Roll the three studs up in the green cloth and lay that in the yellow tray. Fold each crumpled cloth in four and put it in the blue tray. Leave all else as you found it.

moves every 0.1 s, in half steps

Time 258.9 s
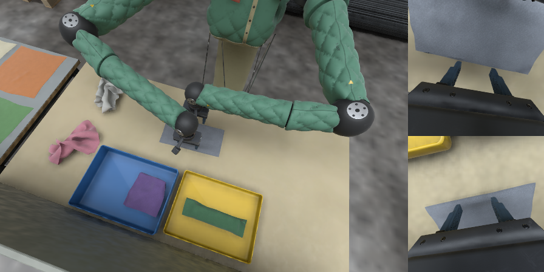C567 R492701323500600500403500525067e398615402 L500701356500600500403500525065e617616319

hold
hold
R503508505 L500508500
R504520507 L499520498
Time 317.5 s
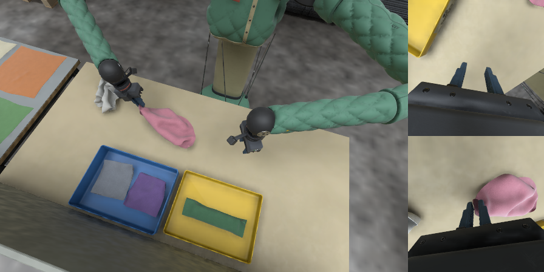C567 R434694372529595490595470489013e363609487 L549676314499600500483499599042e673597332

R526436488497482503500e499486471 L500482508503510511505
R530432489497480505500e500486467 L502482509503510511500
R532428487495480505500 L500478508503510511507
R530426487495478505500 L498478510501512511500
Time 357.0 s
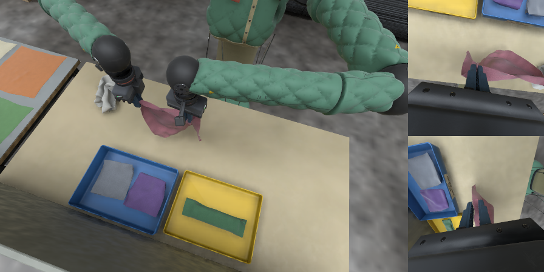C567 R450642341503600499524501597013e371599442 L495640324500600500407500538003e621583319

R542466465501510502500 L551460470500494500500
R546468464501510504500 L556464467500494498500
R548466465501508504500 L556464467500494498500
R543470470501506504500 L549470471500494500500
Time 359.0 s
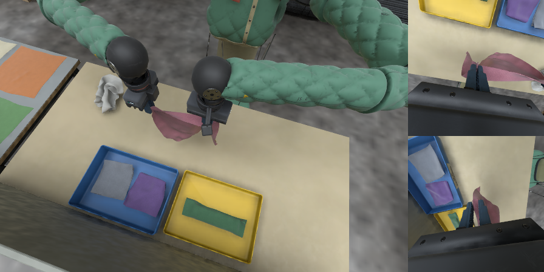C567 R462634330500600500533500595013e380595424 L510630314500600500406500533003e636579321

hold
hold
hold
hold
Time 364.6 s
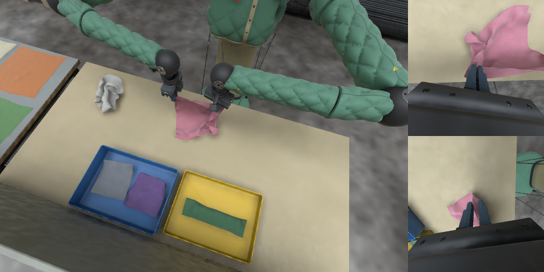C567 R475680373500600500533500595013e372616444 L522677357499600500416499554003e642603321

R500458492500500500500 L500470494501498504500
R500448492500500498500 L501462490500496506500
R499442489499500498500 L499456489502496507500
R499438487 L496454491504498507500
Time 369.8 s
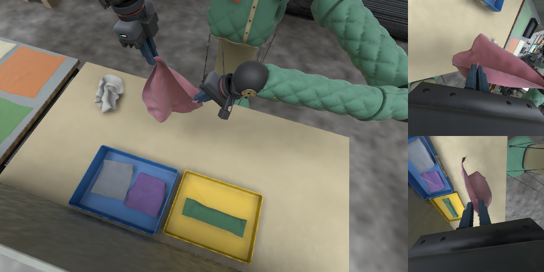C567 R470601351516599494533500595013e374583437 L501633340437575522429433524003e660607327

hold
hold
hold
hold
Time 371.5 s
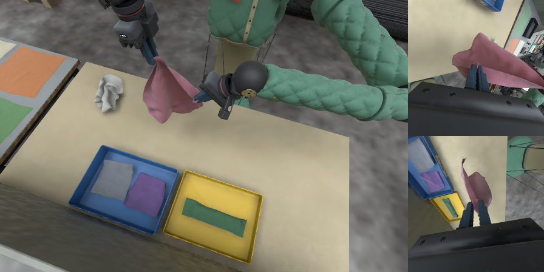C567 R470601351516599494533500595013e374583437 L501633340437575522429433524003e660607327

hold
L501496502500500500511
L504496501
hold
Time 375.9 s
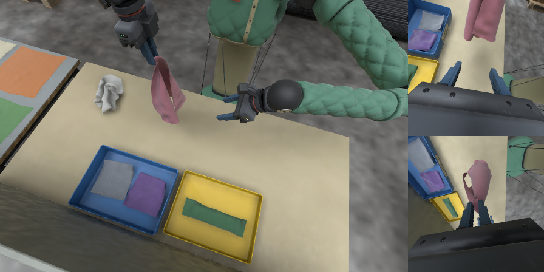C567 R470601351516599494533500595013e374583437 L522638334433570523532500595064e682621339

L500498502
hold
hold
hold
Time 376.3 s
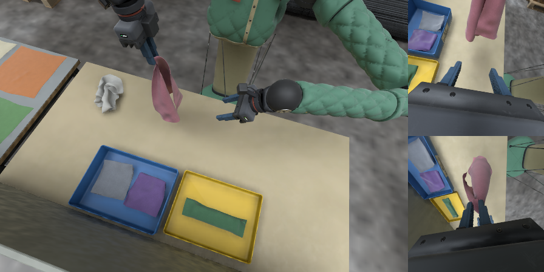C567 R470601351516599494533500595013e374583437 L522638334433570523532500595064e682621339

hold
hold
hold
hold
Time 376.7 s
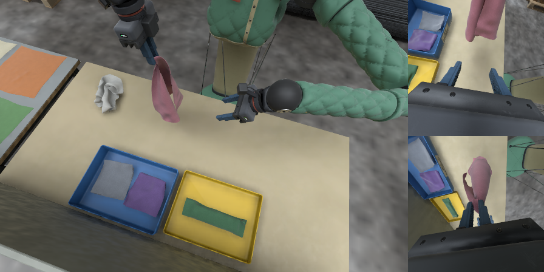C567 R470601351516599494533500595013e374583437 L522638334433570523532500595064e682621339

hold
hold
hold
hold
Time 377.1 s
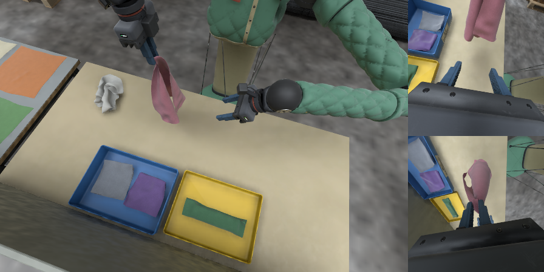C567 R470601351516599494533500595013e374583437 L522638334433570523532500595064e682621339

hold
hold
hold
hold
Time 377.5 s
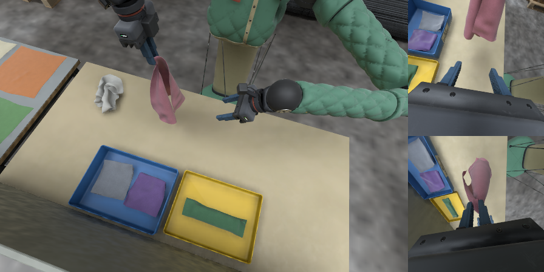C567 R470601351516599494533500595013e374583437 L522638334433570523532500595064e682621339

hold
R501496502498492500500 L498496500498504500500
R501496502498486500500 L496496499498506500500
R500498502496482501500 L493498496500506498500
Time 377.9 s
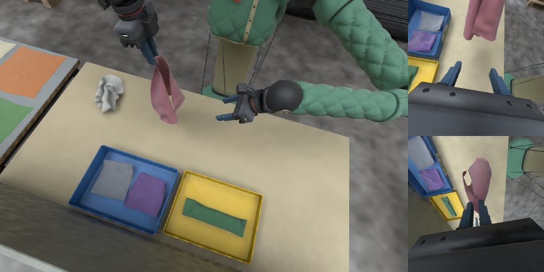C567 R470601351516599494529501596013e374584437 L522638334433571524534500594064e681621339

R500498502496478501500 L493498494500508498497
R501496504496474501500 L491498494498510500500
R501496504496474501500 L491498494498510500500
R501498502495472503500 L491496494498510500500
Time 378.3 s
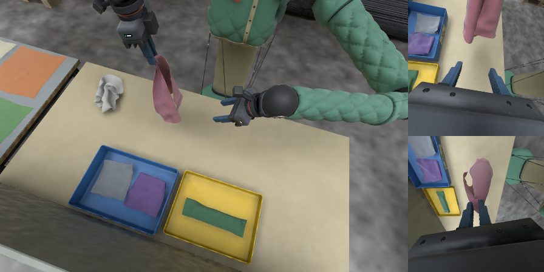C567 R470601351517598494510504599013e374585436 L520639332436571529541500591061e678622337

R501498502495470503500 L492496492498512500500
R501496502496470501500 L492498492500512500500e470504486
R501496502494470500500 L490498491500512498500e471502484
R501498502493468502500 L490496491500512500500
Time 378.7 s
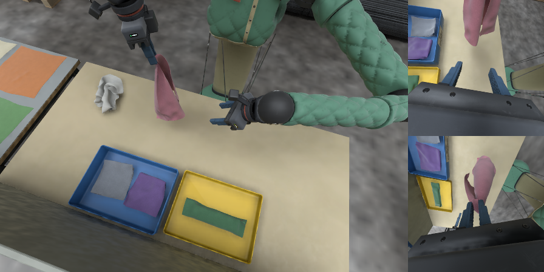C567 R470601351517598494487508599013e374587436 L518638330439572534549500587061e673622334

R501498502493466502500e504504491 L487498493498514500497
R501496502495466503500 L490498491498514500500
R501496504495466503500 L489498493500512500500
R501498502494466500500 L489500493500512500500
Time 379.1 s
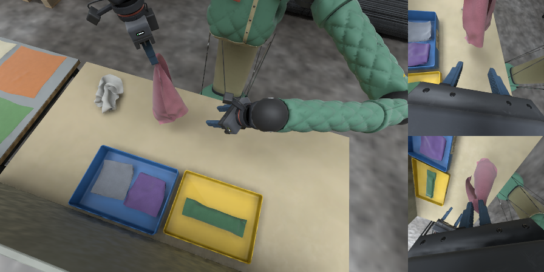C567 R470601351516599494465511593013e375587435 L515638328443572539557501582058e668622332

R501496502494466500500 L489498493500514500500
R501496502493466502500 L489498493500514500500
R503498503495466503500 L489498495500512500497
R503498503495468503500 L491496496500512502500
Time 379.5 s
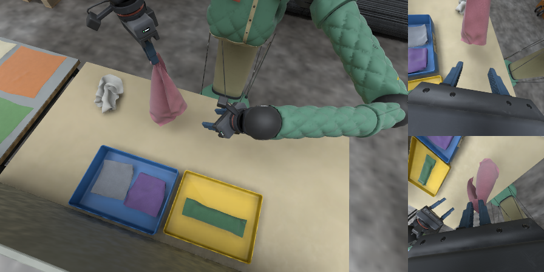C567 R470601351516598494440515578013e375589435 L512639326447572545565500576058e662623330

R501496502496470501500 L490496498500512502500
R501496502494470500500 L490498498500512500500
R501496502493470502500e504508491 L490498499498512500500
R501498502495468503500 L487498501498512500500
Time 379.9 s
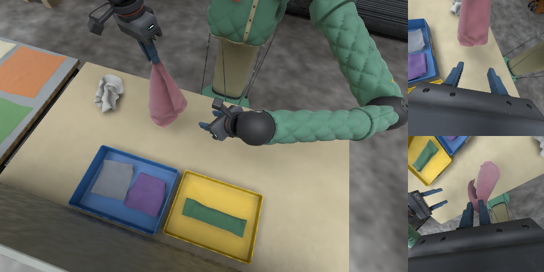C567 R470601351516598494423517562013e375590434 L510639325451572550572501569055e657624328

R503498503495466503500 L485498500500512500500
R503498503494466500500 L485500500500512500500
R501496502494464500500 L485500502500514500496
R501496502493464502500e504508491 L485498502500514500500
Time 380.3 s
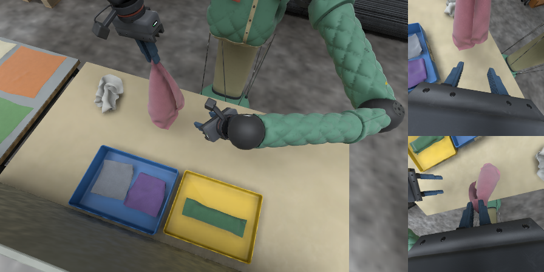C567 R470601351517598494411518542013e375592434 L507639324456572554578501563055e650625326

R503496503493464502500 L483498502500514500495
R503496503493466502500 L485500502500514500500e460496488
R502496500495466503500 L485500502500514500500e457500489
R502496500495466503500 L485498502500514500500e457504491
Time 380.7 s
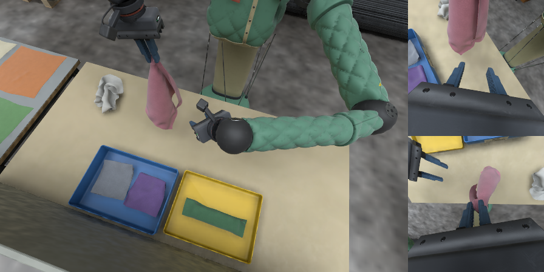C567 R470601351516598494402517512012e375593433 L502640325463572559585501553050e643624324

R503498503496466501500 L485498502500512500500
R503498503494468500500 L484498504500512500500
R503496503493470502500 L487500503500512500497
R503496503495472503500 L487498503500512502500
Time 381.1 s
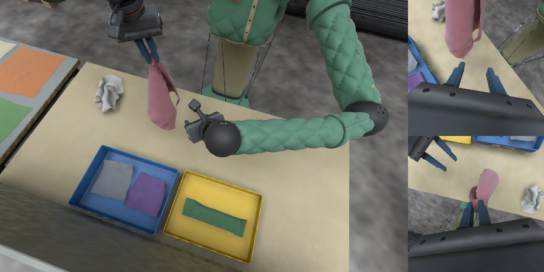C567 R470601351517598494402516488005e375595433 L499640325469572562589500545050e636625323

R504496501496474501500 L489498503500510500500
R504496501496476501500 L491498502500508500497
R504498501498480501500e504506491 L493498504502508500500
R504498501498484501500 L495498503502508500500
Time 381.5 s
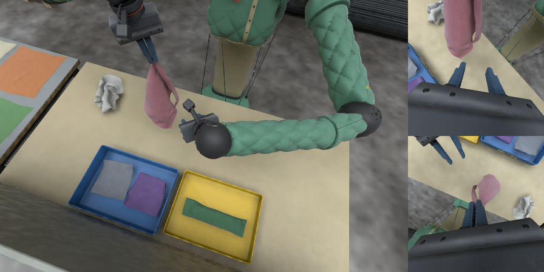C567 R470601351517598494405515472004e376595432 L496640325472571564592500539046e631625322

R503496503498486501500 L496498501
hold
hold
hold
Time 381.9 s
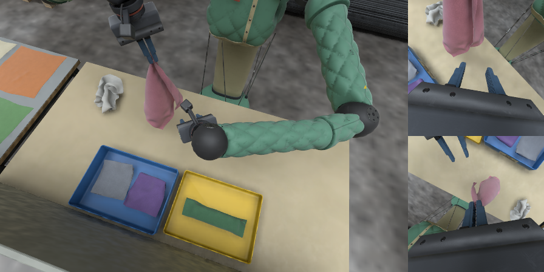C567 R470601351517598495408514464004e376596432 L495640325474571566593500537046e630625322

hold
hold
L503496503
R505496503 L505496503
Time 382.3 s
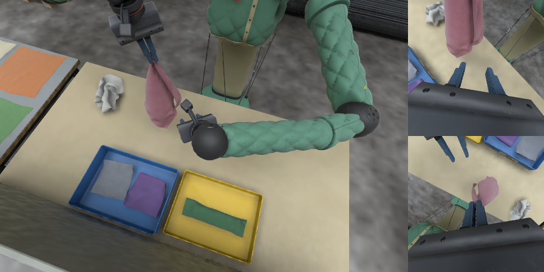C567 R470601351517598495408514464004e376595432 L495640325474571566593500537046e630625322

hold
L504498501
hold
hold
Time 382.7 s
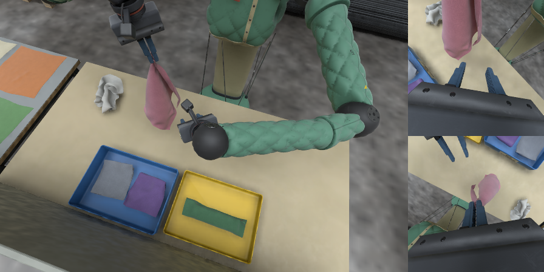C567 R470601351517598495408514464004e376595432 L496640325474571566593500537046e630625322

hold
hold
hold
hold
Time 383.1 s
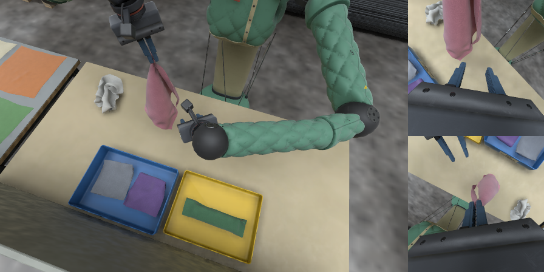C567 R470601351517598495408514464004e376595432 L495640325474571566593500537046e630625322

hold
hold
hold
hold
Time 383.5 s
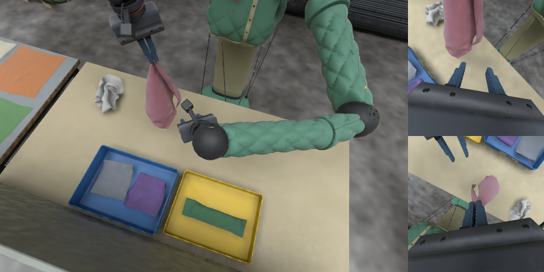C567 R470601351517598495408514464004e376595432 L495640325474571566593500537046e630625322

hold
hold
hold
hold
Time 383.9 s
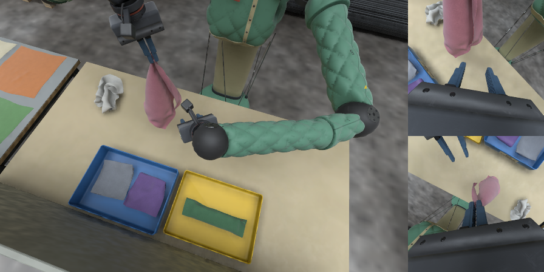C567 R470601351517598495408514464004e376595432 L495640325474571566593500537046e630625322

hold
hold
hold
hold
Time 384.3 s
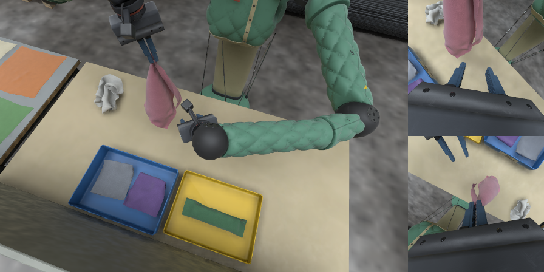C567 R470601351517598495408514464004e376595432 L495640325474571566593500537046e630625322

hold
hold
hold
hold
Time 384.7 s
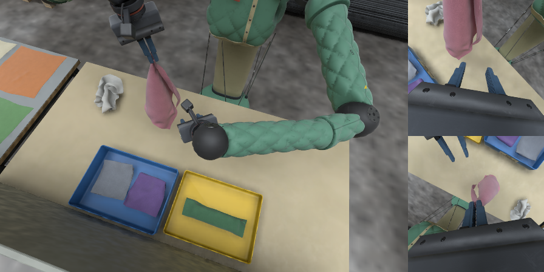C567 R470601351517598495408514464004e376595432 L495640325474571566593500537046e630625322

hold
hold
hold
hold
hold
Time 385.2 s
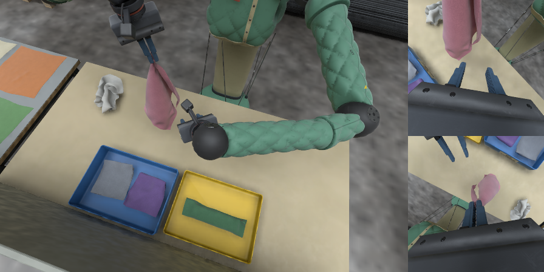C567 R470601351517598495408514464004e376595432 L495640325474571566593500537046e630625322

hold
hold
hold
hold
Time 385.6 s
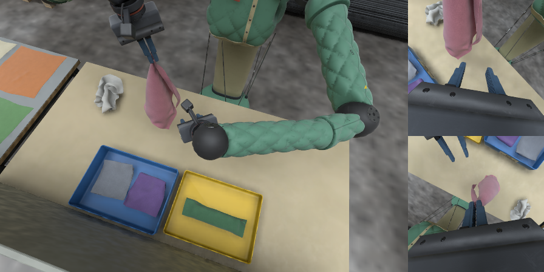C567 R470601351517598495408514464004e376595432 L495640325474571566593500537046e630625322

hold
hold
hold
hold
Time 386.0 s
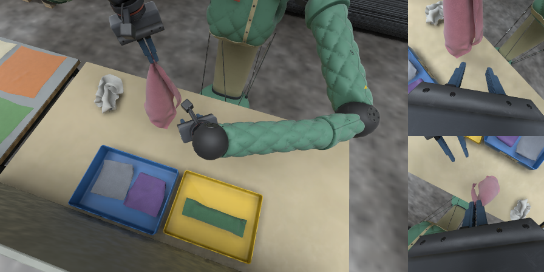C567 R470601351517598495408514464004e376595432 L495640325474571566593500537046e630625322

hold
hold
L497502512506504501497
L488510524514508503495
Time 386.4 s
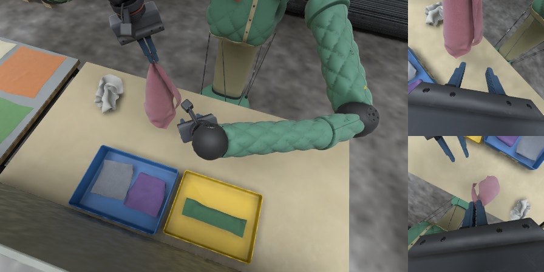C567 R470601351517598495408514464004e376595432 L495640326475570567593500536046e629626322

R502498500 L481516532519510505500
L480518536523512506500
L478520540527512509497
L477520542527512509494e456552510
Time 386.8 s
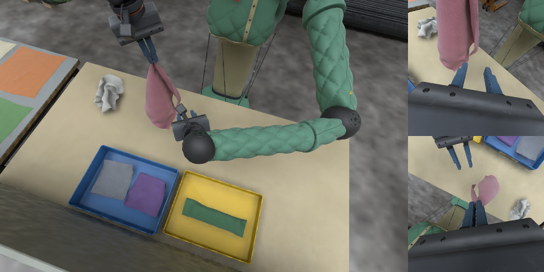C567 R470601351517598495408514464004e376596432 L490645333478556580596499527038e623635324

L480518540525510508500e458546510
L482514537523510506500
L486512531519508507500
L488510524515504506500
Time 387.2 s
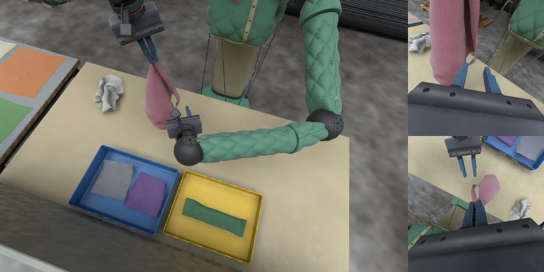C567 R470601351517598495408514464004e376596432 L486649341482541589598500520035e616644326

L495504511508502502500
hold
L503496503
L503496503
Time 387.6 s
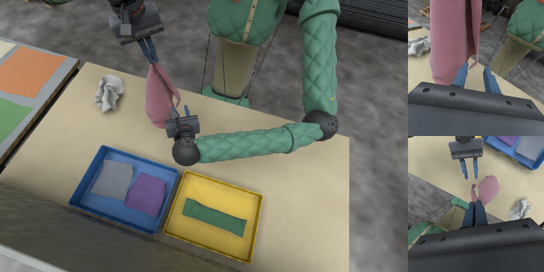C567 R470601351517598495408514464004e376596432 L485650342483538591598500519035e615646327

hold
hold
hold
hold
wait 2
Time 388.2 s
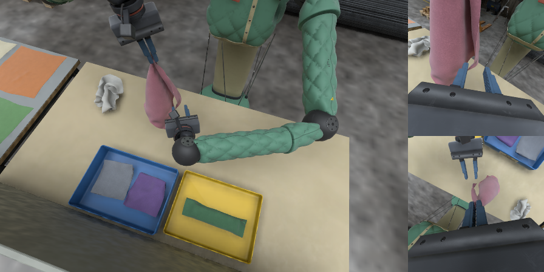C567 R470601351517598495408514464004e376596432 L485650342483538591598500519035e615646327

L501500513
L498504524
L496506534
L495508538
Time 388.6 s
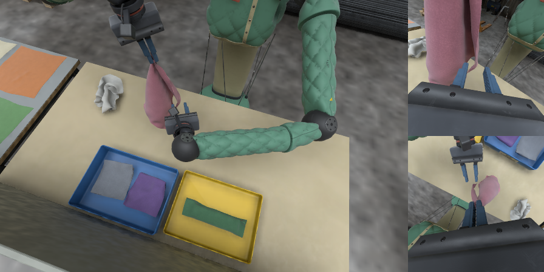C567 R470601351517598495408514464004e376596432 L484651347482538591598500519035e615648327

L495510538e491512504
L496510534e491510504
L497510526e490514506
L497514520e490514506
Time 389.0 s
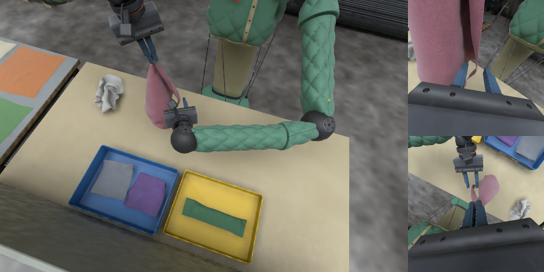C567 R470601351517598495408514464004e376596432 L483653353483538591598500519035e615650328

L499520514e490514506
L501524513e490514506
L501522511
L500516508
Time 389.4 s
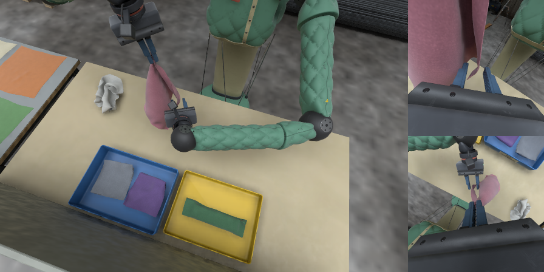C567 R470601351517598495408514464004e376596432 L482659356483538591598500519035e615653329

L501508504
hold
hold
hold
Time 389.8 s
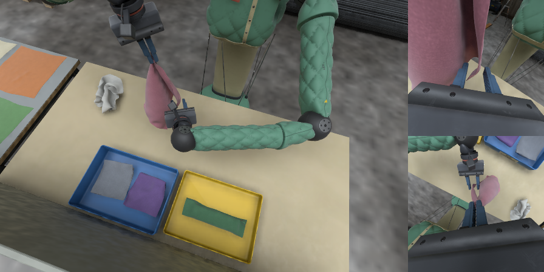C567 R470601351517598495408514464004e376596432 L482660356483538591598500519035e615654330

hold
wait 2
L503498503500500500492
L503498503500500500485
L504498501
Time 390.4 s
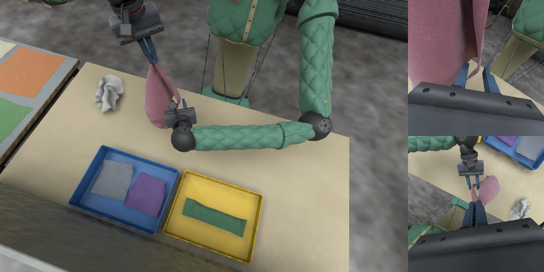C567 R470601351517598495408514464004e376596432 L482661357483538591598499519032e615654330

L506498501500500502492
hold
L503500503500500500495
L503500503
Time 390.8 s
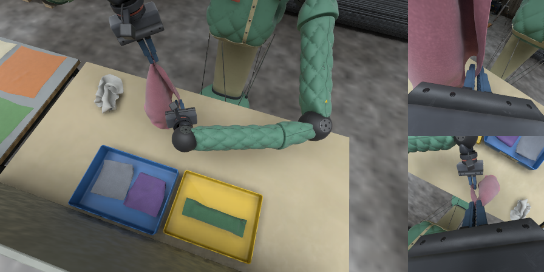C567 R470601351517598495408514464004e376596432 L482661356482538591598500519007e615654330

L503500503500500500495
L504498501
L504498501
hold
hold
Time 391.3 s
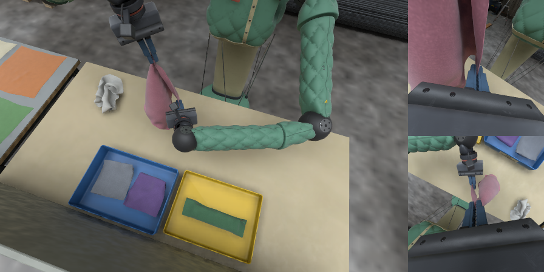C567 R470601351517598495408514464004e376596432 L482661357482538591598500519002e616654330

hold
hold
hold
hold
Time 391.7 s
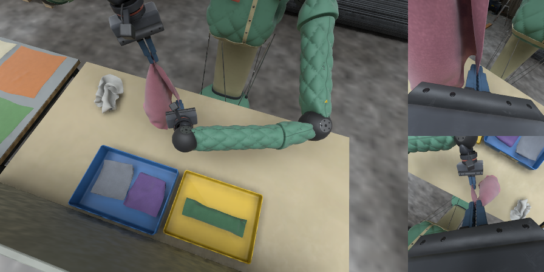C567 R470601351517598495408514464004e376596432 L482661357482538591598500519002e616654330

hold
hold
hold
R504496501500502500500 L509494498496496499500
R504496501500504500500 L515492491493490496500
